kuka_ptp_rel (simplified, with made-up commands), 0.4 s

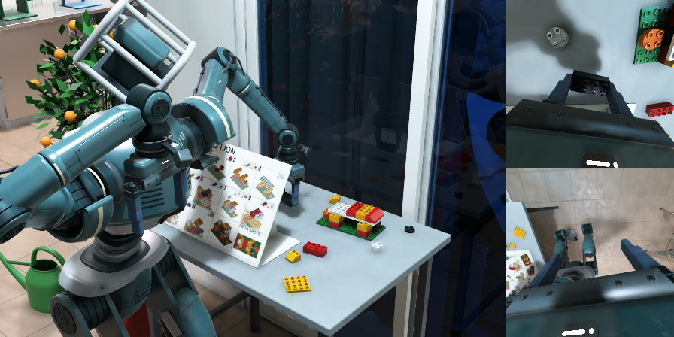R joints 130 54 -84 123 -48 107 -104, 279 -198 436, 0 0 -100, 1 -100 0, 110. L joints 55 125 -108 105 102 -40 36, 74 609 68, 0 0 -100, 91 -41 0, 62. Torso joints 379. Base. Camera 1009 -970 988, -51 76 -41, 83 55 -3

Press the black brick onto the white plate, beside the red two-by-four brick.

L: PTP_REL {A1 1.08, A2 -6.70, A3 11.07, A4 -5.21, A5 -0.42, A6 -11.05, A7 -21.69}
L: GRIP(52.9)
